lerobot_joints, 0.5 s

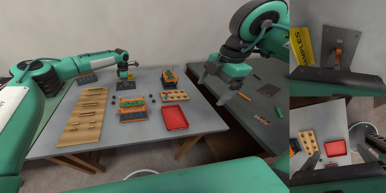R joints 123 68 -88 130 -59 106 -23, 372 -297 215, 0 0 -100, -100 0 0, 110. L joints 97 11 -103 62 102 -83 -41, 723 43 17, 0 0 -100, -100 0 0, 13. Torso joints 523. Base. Head -8 45. Camera 136 -13 457, 70 -10 -71, -14 -99 0
{"right_j1.pos": 122.8, "right_j2.pos": 67.7, "right_j3.pos": -88.5, "right_j4.pos": 129.9, "right_j5.pos": -59.2, "right_j6.pos": 105.9, "right_j7.pos": -23.3, "right_grip.pos": 100, "left_j1.pos": 97.2, "left_j2.pos": 11.2, "left_j3.pos": -103.2, "left_j4.pos": 61.8, "left_j5.pos": 101.7, "left_j6.pos": -83.1, "left_j7.pos": -40.7, "left_grip.pos": 12, "t1.pos": 522.9, "forward.pos": 0.0, "left.pos": 0.0, "turn_left.pos": 0.0, "pan.pos": -8.3, "tilt.pos": 44.7}

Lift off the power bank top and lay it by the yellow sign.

{"right_j1.pos": 122.8, "right_j2.pos": 67.6, "right_j3.pos": -88.5, "right_j4.pos": 129.8, "right_j5.pos": -59.2, "right_j6.pos": 105.9, "right_j7.pos": -23.3, "right_grip.pos": 100, "left_j1.pos": 97.0, "left_j2.pos": 11.1, "left_j3.pos": -103.2, "left_j4.pos": 61.6, "left_j5.pos": 101.6, "left_j6.pos": -83.1, "left_j7.pos": -40.9, "left_grip.pos": 27, "t1.pos": 522.7, "forward.pos": 0.2, "left.pos": 0.1, "turn_left.pos": 0.0, "pan.pos": -8.1, "tilt.pos": 44.6}
